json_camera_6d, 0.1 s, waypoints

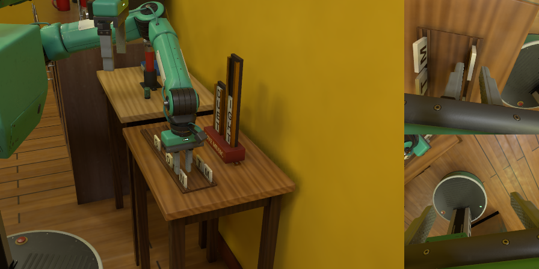R -183 -167 903, -2 88 47, -4 47 -88, 110. L -56 97 1231, -2 88 47, -91 17 -37, 24. Base. Camera 725, 2 -88 -47
{"right": {"position": [-0.183, -0.167, 0.903], "rotation": [0.999, 0.039, -0.027, -0.042, 0.467, -0.883], "gripper": 0.110}, "left": {"position": [-0.056, 0.097, 1.231], "rotation": [0.407, 0.434, -0.803, -0.913, 0.175, -0.369], "gripper": 0.024}, "base": [0.000, 0.000, 0.000]}

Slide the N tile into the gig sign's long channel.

{"right": {"position": [-0.183, -0.167, 0.904], "rotation": [0.999, 0.038, -0.027, -0.042, 0.466, -0.884], "gripper": 0.110}, "left": {"position": [-0.056, 0.108, 1.236], "rotation": [0.398, 0.441, -0.804, -0.917, 0.168, -0.362], "gripper": 0.024}, "base": [0.000, 0.000, 0.000]}
